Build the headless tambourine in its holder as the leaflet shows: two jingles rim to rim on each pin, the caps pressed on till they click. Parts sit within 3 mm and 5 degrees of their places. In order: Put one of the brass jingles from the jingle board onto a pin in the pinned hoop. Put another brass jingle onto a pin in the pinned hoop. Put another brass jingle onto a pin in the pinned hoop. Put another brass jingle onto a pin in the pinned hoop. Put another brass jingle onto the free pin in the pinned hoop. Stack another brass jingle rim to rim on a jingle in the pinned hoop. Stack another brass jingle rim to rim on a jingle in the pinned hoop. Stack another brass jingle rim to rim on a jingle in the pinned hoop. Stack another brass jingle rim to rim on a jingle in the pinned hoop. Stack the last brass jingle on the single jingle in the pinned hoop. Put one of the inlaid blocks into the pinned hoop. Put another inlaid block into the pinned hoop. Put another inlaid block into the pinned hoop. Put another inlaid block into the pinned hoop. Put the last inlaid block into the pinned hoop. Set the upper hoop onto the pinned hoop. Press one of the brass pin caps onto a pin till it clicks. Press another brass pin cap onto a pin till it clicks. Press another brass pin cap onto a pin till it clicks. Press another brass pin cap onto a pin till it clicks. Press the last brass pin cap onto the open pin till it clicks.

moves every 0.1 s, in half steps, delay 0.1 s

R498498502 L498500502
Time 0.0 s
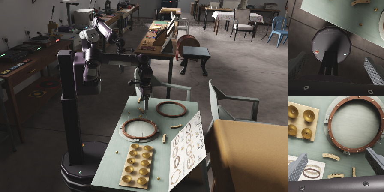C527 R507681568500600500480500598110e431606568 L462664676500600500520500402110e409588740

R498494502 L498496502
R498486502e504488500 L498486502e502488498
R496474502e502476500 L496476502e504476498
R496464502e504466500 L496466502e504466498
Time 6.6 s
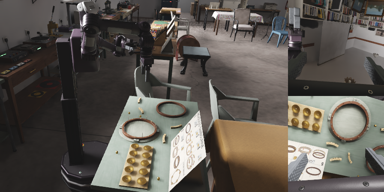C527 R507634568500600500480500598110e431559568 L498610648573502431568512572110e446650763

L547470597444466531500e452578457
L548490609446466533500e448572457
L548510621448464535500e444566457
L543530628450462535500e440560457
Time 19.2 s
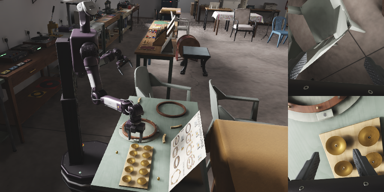C527 R495728538500600501595501468063e430685600 L468699767542588522431547445110e371685716

hold
R498510500
R498524500498500500500
R498534502
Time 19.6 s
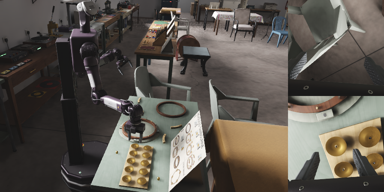C527 R495730538500600501595500468063e430685600 L468699767542588522431547445110e371685716

R498536502
R498532500
R498524500
R498512502
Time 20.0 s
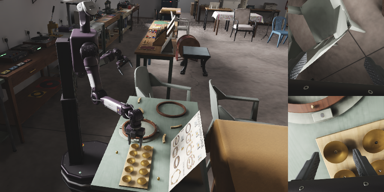C527 R495738538499600500595501468063e430685601 L468699767542588522431547445110e371685716

hold
R498498502
R498498502500500498460
R498498502500500498460
R498498500500500500460
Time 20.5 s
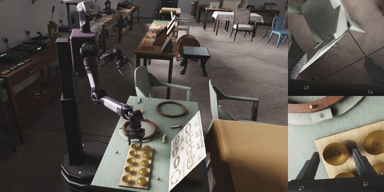C527 R495739538500600500595500468063e430685601 L468699767542588522431547445110e371685716

hold
R498498502500500500460
R498498502500500500490
R498498502500500500490
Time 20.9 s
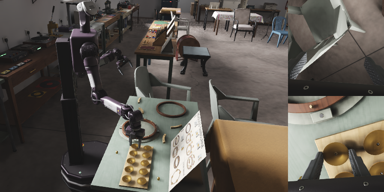C527 R495739538500600500595500468048e430685601 L468699767542588522431547445110e371685716

R498496502500500500490
hold
hold
R498498500
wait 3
R498478502
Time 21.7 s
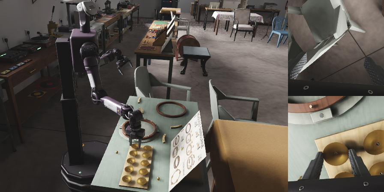C527 R495739538500600500595500468048e430685601 L468699767542588522431547445110e371685716

R500456504
R501438516
R504430532
R511442559
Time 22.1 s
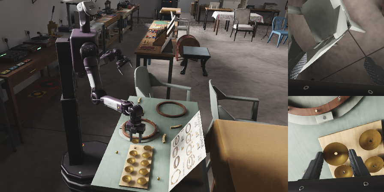C527 R495729540500600500595500468048e430685601 L468699767542588522431547445110e371685716

R516460581e489508527
R519478595
R521490601
R519498601
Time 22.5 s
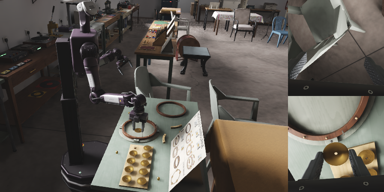C527 R500721558500600500595500468048e427687606 L468699767542588522431547445110e371685716

R519500601
R521500603
R523500603
R521498601
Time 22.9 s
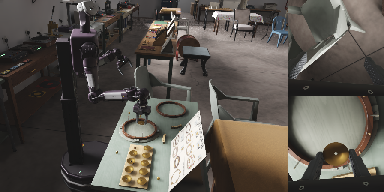C527 R505721581500600500595500468048e423688610 L468699767542588522431547445110e371685716

R521498601
R519500597
R517500589
R514498571
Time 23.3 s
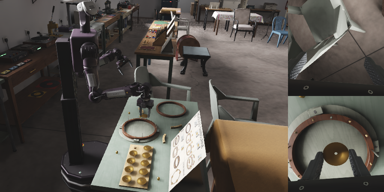C527 R510722603500600500595500468048e423688611 L468699767542588522431547445110e371685716

R510498547
R503498522
R500498506
hold
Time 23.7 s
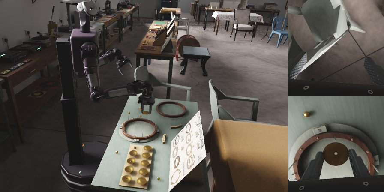C527 R512721612500600500595500468048e425688612 L468699767542588522431547445110e371685716

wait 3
R498500500
R498500498
hold
hold
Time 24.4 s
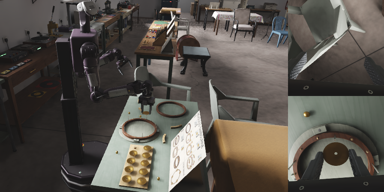C527 R512722611500600500595500468048e425688612 L468699767542588522431547445110e371685716

hold
R501506514
R505516526
R505522522
R503522514
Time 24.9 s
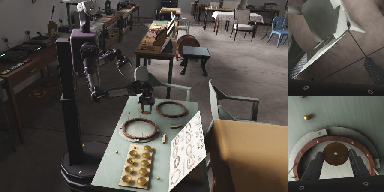C527 R513723614500600500595500468048e425688613 L468699767542588522431547445110e371685716

R500520506
R498520502
R498530500
R498538500
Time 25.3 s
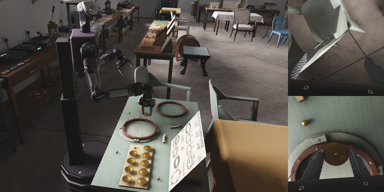C527 R514729616500600500595500468048e425688614 L468699767542588522431547445110e371685716

R498538500
R498534500
R498518500
R498504500
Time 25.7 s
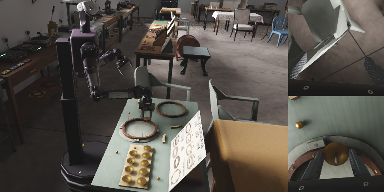C527 R514737616499600500595501468048e424688615 L468699767542588522431547445110e371685716

hold
hold
R498498500500500500512
hold
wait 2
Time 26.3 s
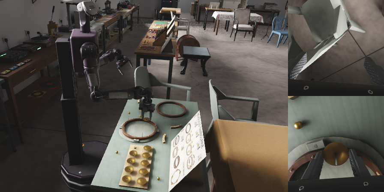C527 R513738616500600500595500468054e424688615 L468699767542588522431547445110e371685716

hold
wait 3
R498478500500500500503
R498458498
R495440482
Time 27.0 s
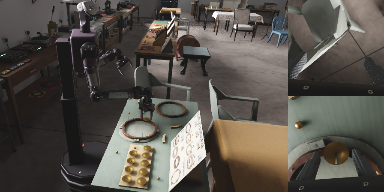C527 R513736616500600500595500468060e424688615 L468699767542588522431547445110e371685716

R490432463500502500500e503498490
R485446437500504500500e498500492
R480466417500508500500e497500490
R479482405500508500500e497500490
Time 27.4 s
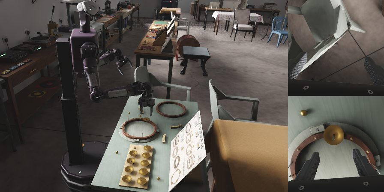C527 R512723608500600500594500467063e424688613 L468699767542588522431547445110e371685716

R479492399500508500500
R477500399498508500500
R477500399498508500500
R475498397500508500500
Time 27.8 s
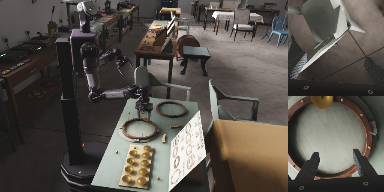C527 R507721586500600500592500461063e423688611 L468699767542588522431547445110e371685716

R477496397500508500500
R477498399498508500500
R477498399498508500500
R477498399498508500500
